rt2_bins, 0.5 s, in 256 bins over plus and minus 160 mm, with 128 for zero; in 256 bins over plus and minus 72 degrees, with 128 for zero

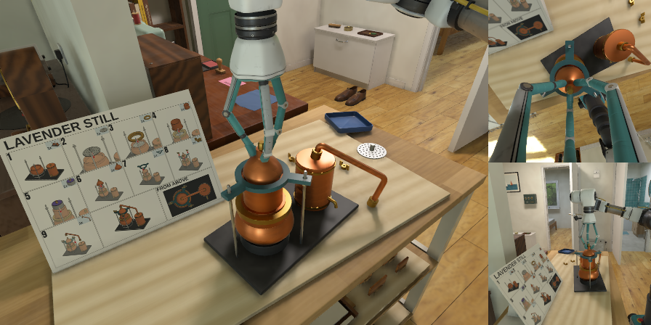R 488 3 1016, 0 0 -100, -86 -50 0, 18, tips 0 -14 200, 14 8 199, -14 9 200. Base. Camera 145 322 1329, 63 -51 -58, -66 -75 -7

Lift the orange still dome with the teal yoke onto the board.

0 129 137 161 128 128 128 251 128 133 126 123 125 125 134 124 124 128 128 128
